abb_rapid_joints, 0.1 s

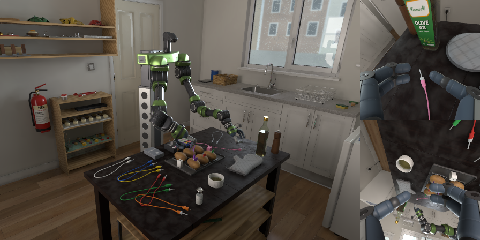R joints 62 57 52 60 -91 142, 528 -726 992, 28 44 -85, -96 10 -26, 34, tips 0 -26 129, 12 25 131, -12 25 131. L joints -37 41 60 -5 -57 110, 736 -146 850, 68 32 -66, 10 -93 -35, 34, tips 0 26 129, 12 -25 131, -12 -25 131. Torso joints 518. Base. Camera 954 -1832 1549, -38 87 -32, 91 40 2
T_ROB_R: MoveAbsJ [62.0,57.4,51.8,59.6,-91.2,142.4], vmax, fine, tool0;
T_ROB_R: g_MoveTo 33.6;
T_ROB_R: Set_thumb [0.0,-25.9,129.1];
T_ROB_R: Set_index [11.5,24.7,130.5];
T_ROB_R: Set_middle [-11.5,24.9,130.7];
T_ROB_L: MoveAbsJ [-36.8,40.6,59.5,-4.8,-56.8,109.8], vmax, fine, tool0;
T_ROB_L: g_MoveTo 33.9;
T_ROB_L: Set_thumb [0.0,26.0,129.5];
T_ROB_L: Set_index [11.5,-25.0,130.6];
T_ROB_L: Set_middle [-11.5,-25.0,130.6];
Set_torso [518.2];
Set_base [0.0,0.0,0.0];

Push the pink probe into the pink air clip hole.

T_ROB_R: g_MoveTo 33.3;
T_ROB_R: Set_thumb [0.0,-25.2,129.0];
T_ROB_R: Set_index [11.5,25.2,131.0];
T_ROB_R: Set_middle [-11.5,25.7,130.8];
T_ROB_L: MoveAbsJ [-36.9,40.4,57.4,-4.9,-54.6,110.1], vmax, fine, tool0;
T_ROB_L: g_MoveTo 33.8;
T_ROB_L: Set_thumb [0.0,26.0,129.6];
T_ROB_L: Set_index [11.5,-24.3,130.6];
T_ROB_L: Set_middle [-11.5,-24.3,130.6];
Set_base [0.0,-0.1,0.0];
